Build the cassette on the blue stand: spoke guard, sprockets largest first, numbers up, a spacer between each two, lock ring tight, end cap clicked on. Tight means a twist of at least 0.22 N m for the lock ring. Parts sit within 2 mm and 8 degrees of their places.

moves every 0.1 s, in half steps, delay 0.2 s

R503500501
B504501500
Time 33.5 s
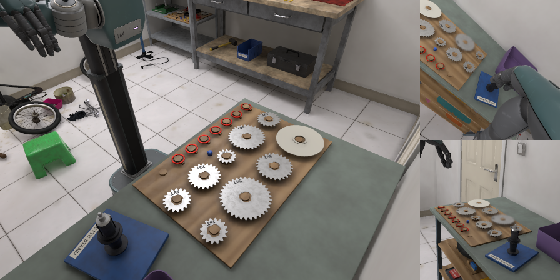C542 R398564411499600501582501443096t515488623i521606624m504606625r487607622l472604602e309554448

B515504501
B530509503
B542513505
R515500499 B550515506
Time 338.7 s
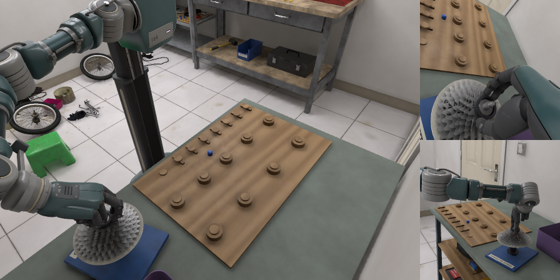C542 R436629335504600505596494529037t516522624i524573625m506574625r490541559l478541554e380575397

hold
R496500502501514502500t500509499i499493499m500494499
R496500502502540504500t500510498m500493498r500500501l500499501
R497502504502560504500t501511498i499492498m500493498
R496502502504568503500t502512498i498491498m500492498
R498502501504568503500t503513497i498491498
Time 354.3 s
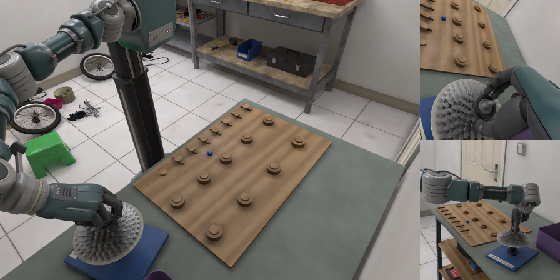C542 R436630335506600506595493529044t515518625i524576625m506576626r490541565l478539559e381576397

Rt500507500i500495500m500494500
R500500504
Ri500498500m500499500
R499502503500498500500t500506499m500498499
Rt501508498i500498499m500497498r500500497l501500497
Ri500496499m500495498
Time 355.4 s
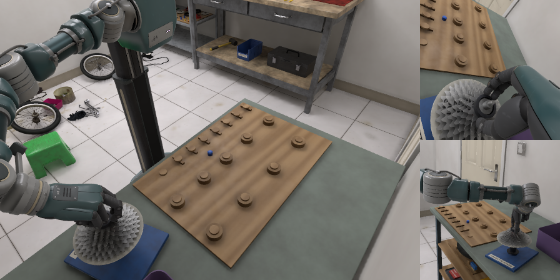C542 R436630335505600506595493529039t515521624i524574625m506574625r491540562l479539557e381576397

hold
Ri499496500
hold
hold
hold
R500498504
hold
hold
Rm500496499
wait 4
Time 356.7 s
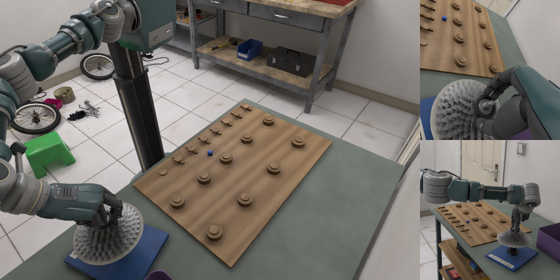C542 R436630335506600506595493530038t515521625i524574626m506574626r490541559l478541553e381576397

R497500504
hold
hold
hold
R498498505
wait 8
R497498504500504500500t501511498i500495499m500494499
R499498503501526502500t502523494i499489498m500489497
R500500504502552504500t504535487i498482495m499482494
R498500505504564505500t505539485i498481495m499480493r500501498l500501499
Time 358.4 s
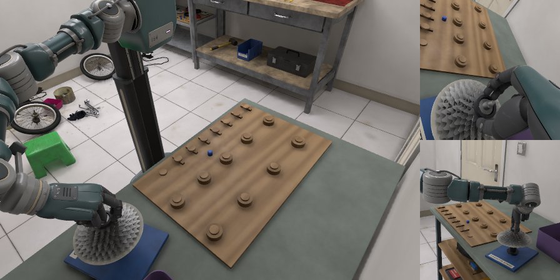C542 R436630335506600506596493529038t515521625i524574626m506574626r490541559l478541553e381576397

R499502503504568505500t510537486i497483495l500501498
R499502498504568505500t515534488i497484496m499481493r500501498
R499498503500494500500t519530491i496487497m499485495r500501498
R499498503t524529491l500500499
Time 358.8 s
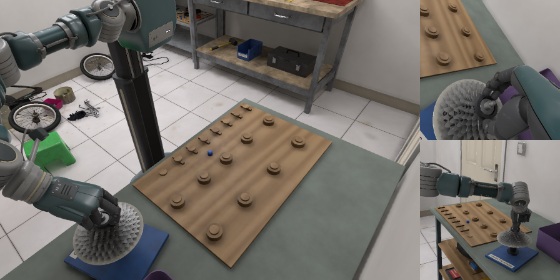C542 R436630336505600506600495495034t505524623i526572625m507574626r490542558l478541553e371568403

hold
Rt510529491
hold
R500496504500500500500t509527492i498486497m500487496
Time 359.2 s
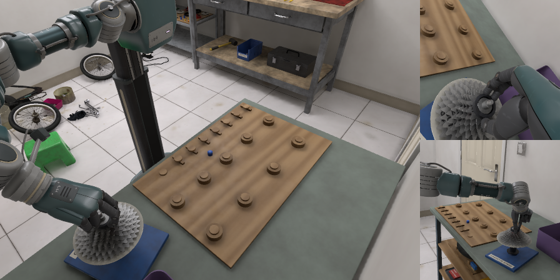C542 R436630335504600506600496493035t508524624i525574625m506572625r490543556l478542551e371569402

Rt510526493i498487497m500488496
hold
hold
R500498504500500500500
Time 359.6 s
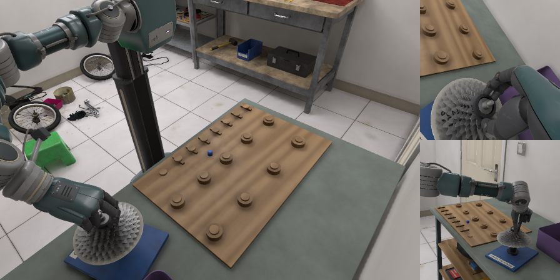C542 R436630335503600506600497493035t507524624i525573625m506572625r490543556l478541551e371569402

hold
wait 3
R499498507501496497500t505515497i499493499m500493498
R500498509500490496500t501501500i500499500m500499500
R500498509501486497500t500499500i500501500m500501500
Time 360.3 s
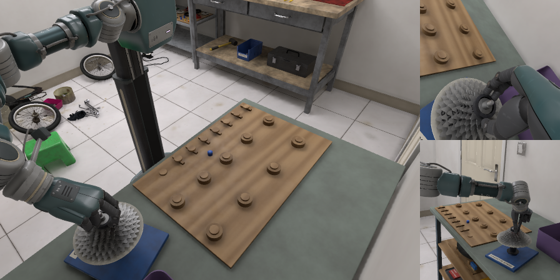C542 R436630335503600506600497493035t507524624i525574625m506572625r490543556l478541551e372569402

R500498509502484499500t500498500i500501500m500501500
Rt500498500i500502500m500502500
R500496504t500497500i500503500m500502500
Rt503493500i500504500m500504499r500498502l500499501
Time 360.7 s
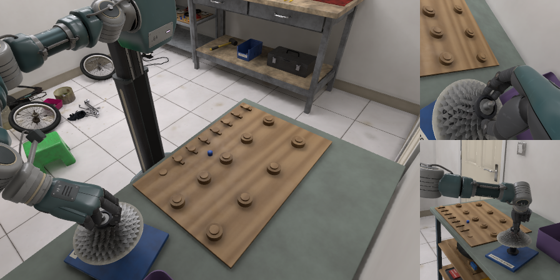C542 R436630336504600507600496500038t507522624i525575626m506574626r490543556l478541551e373571401

Rt505495500i499501500r500498506l501498505
Rt506498501i499499500r500500505l500499504
Rt505500500i499498500m500499500r500499503l501499503
Rt503501500m500497500r500500502l501500502
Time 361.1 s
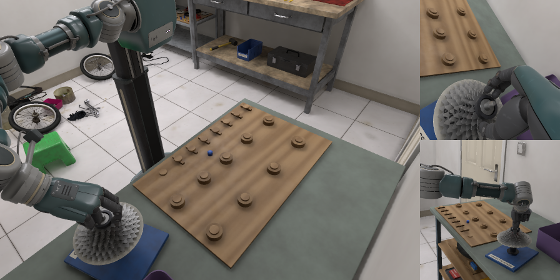C542 R436630336504600507600496503047t510517624i525578626m506579625r490541558l478540553e374571401

Rr500500502
R499498503497484499500r500500502l500500502
R499498503496456497500t501500500r500500502
R500500504497450495500r500500502l500500502
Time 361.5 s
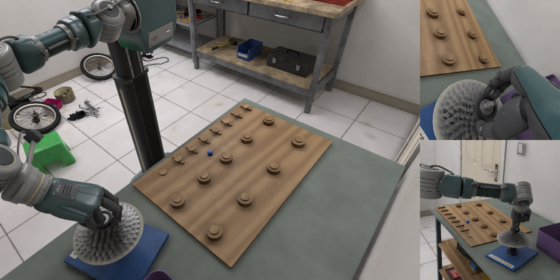C542 R436630336504600507600496504045t514517624i524577626m506577625r490541563l479540557e374571401

R502500504498472496500r500500502
hold
Rr500499501l501500501
R498498505
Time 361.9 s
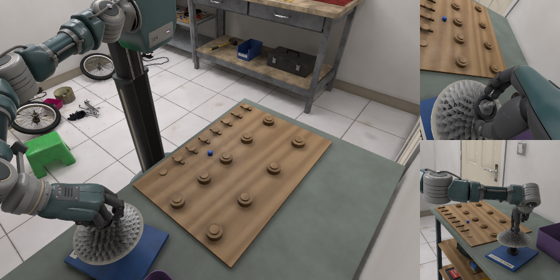C542 R436630335505600507595494529045t515517624i524577626m506576625r490541565l478539559e381577397

hold
R497498504
R496496502
hold
hold
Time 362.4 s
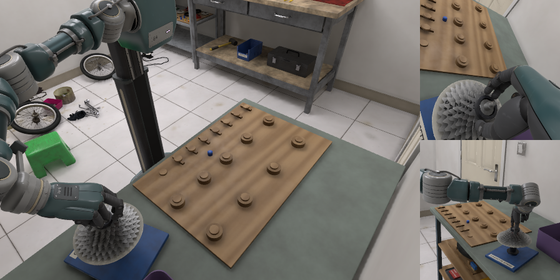C542 R436630336505600507595494529045t515517624i524577626m506576625r490540566l479539559e381576397

hold
R500500504t500505500i500495500m500495500
hold
Ri500495500m500501500
R497498504t500504500i500501500
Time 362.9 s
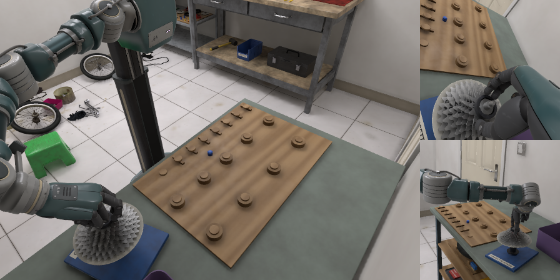C542 R436630336505600507595494529041t515519624i524574626m506575625r490540566l479539559e381576397

Ri500501500
Rt499500500i500497500m500499500
Rt500502499i500495499m500497499r500500499l500500499
Rr500500497l500500497
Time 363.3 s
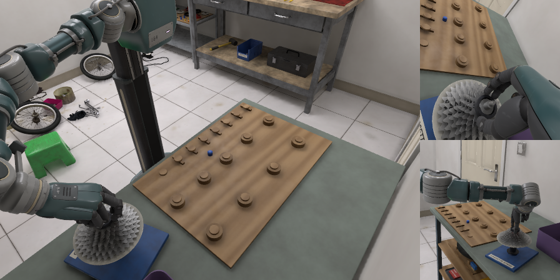C542 R436630336505600507596494529038t515523624i524575626m506577625r490540566l479539559e381576397

Ri499495499m500497500
Rr500500497
Rr500501498l500501498
Rt500503500
R499498503501504502500t500507499i500494499m500497499r500501499
R499500503502526504500t501518496i499488498m500491498r500501499
R499500503502550504500t503530490i498482496m500485495r500501498l500500499
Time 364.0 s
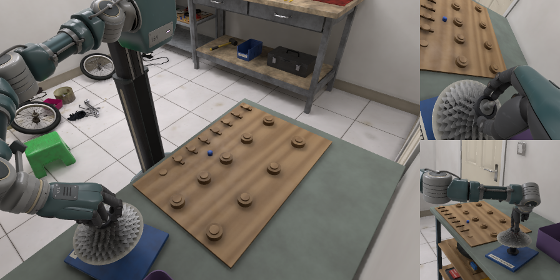C542 R436629336505600507595494529036t515523624i524573625m506575625r490541562l479540555e381576397

R497502504503564505500t504535487i497480495m499483494r500500497l500501498
R498502501504566505500t507535486i497480494m499481493r500500497
R500508500504566505500t506527489m499482494l500501498
R498508496503566505500t508521493i497487496m499485496r499501498l500501498
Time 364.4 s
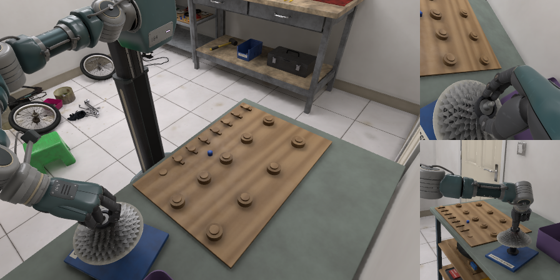C542 R436629336504600507600496500025t513531622i524568625m507573625r490542560l478541554e373570401

R501502497500494500500t510515496i497492498m498488497
R498502496t512514496
Rr500501499
hold
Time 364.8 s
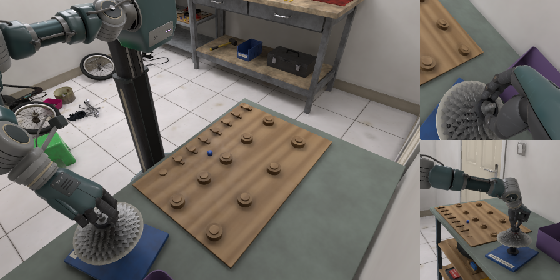C542 R436628337504600507596499473023t507532622i525566625m507574625r490542557l478542552e368565405

hold
R501498502500500500500t507513496i498493497m500490497l500500499
Rt507512497i498493498
hold
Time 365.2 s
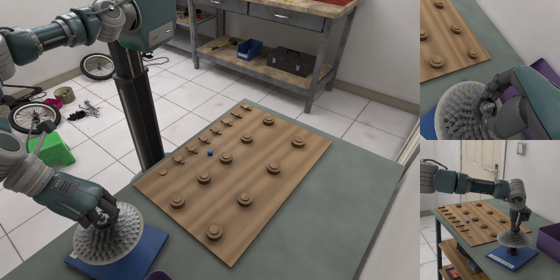C542 R436628337504600508598497482024t509531622i525566625m506573625r490543556l478542551e369566404

hold
R500498504500500500500
hold
hold
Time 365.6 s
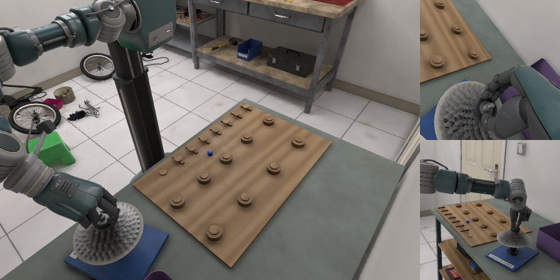C542 R436628337504600508598498482024t510530623i525566625m506572625r490543556l478542551e369566404

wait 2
R499500503500496500500t506511497i498494498m500492498l501499501
R498504501499492498500t506503500i499500500m500497499r500500503l500500502
R498504501499488498500t505492501i500507500m500502500r500497505l501498504
R499504503500486500500t504487501i500510500m500504500r500498509l501498505
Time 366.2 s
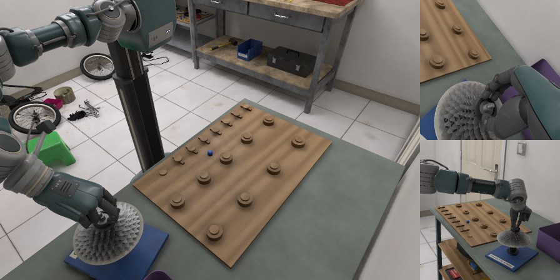C542 R436628336504600508599498484024t510530623i525566625m506572625r490543556l478542551e370567403

R502504504500490500500t504485502i500509500m500504500
R500502504t503484502r500500504
Rt503484502i499501500r500500502l500500502
Rt501493500
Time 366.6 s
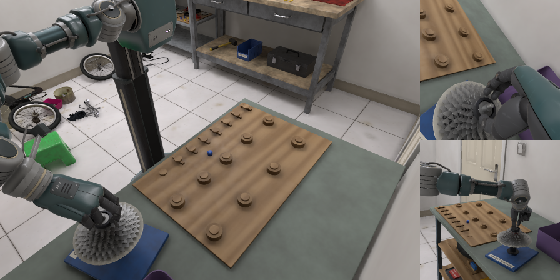C542 R436628336504600508600497492032t513527622i524574625m506575625r490540563l479540556e372569402

Rt499502500l500500502
Rt499505500
hold
hold
